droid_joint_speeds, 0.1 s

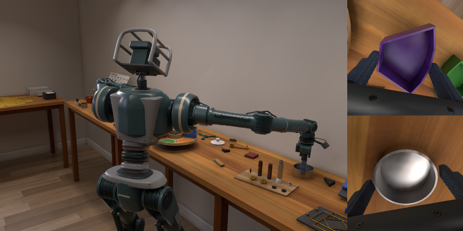R joints 60 84 -71 51 -85 80 57, 333 -714 900, 0 1 -100, -100 1 0, 110. L joints 101 41 -113 81 101 -76 24, 538 259 945, 0 0 -100, 22 98 0, 84. Torso joints 406. Base. Camera -1247 -729 1530, 88 40 -25, 41 -91 0

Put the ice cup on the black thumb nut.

[0.00, -0.01, 0.00, -0.01, 0.00, 0.00, -0.01, 0.00, 0.00, 0.00, 0.00, 0.00, 0.00, 0.00, 0.00, 0.32, 0.000, 0.000, 0.000, 0.00]
